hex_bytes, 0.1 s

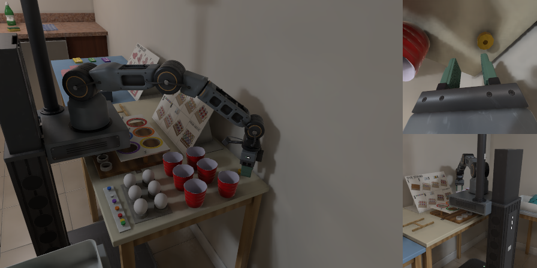R 217 654 897, 0 100 0, 32 0 95, 42. Base. Camera 705, 3 49 87, 100 -6 0

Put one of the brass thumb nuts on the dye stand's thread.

8678798038017FA8918EC800800800
